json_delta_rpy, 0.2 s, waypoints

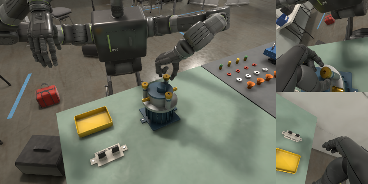R 435 -250 1129, 0 0 -100, 100 0 0, 96, tips 15 -12 123, 21 106 124, 4 106 125, -13 107 122, -28 104 102. L 454 149 982, 0 0 -100, 66 75 0, 20, tips 15 -22 124, 15 -71 125, 7 -44 74, -10 -40 66, -22 -39 59. Base. Camera 1037 -51 1417, -76 10 -65, 17 98 -5

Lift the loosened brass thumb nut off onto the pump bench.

{"right": {"position": {"x": 0.0, "y": 0.1, "z": -0.1}, "thumb": {"thumb_x": -0.1, "thumb_y": 0.0, "thumb_z": 0.0}}, "left": {"position": {"x": 0.3, "y": 0.5, "z": -1.1}, "rotation": {"roll": -0.1, "pitch": -0.4, "yaw": 2.1}, "grip": 0.07, "thumb": {"thumb_x": 0.0, "thumb_y": -10.3, "thumb_z": 0.0}, "index": {"index_x": 0.0, "index_y": 10.2, "index_z": 0.0}, "middle": {"middle_x": 0.0, "middle_y": 0.3, "middle_z": -0.6}, "ring": {"ring_x": 0.0, "ring_y": -0.1, "ring_z": 0.0}, "little": {"little_x": 0.4, "little_y": 0.0, "little_z": 0.0}}}
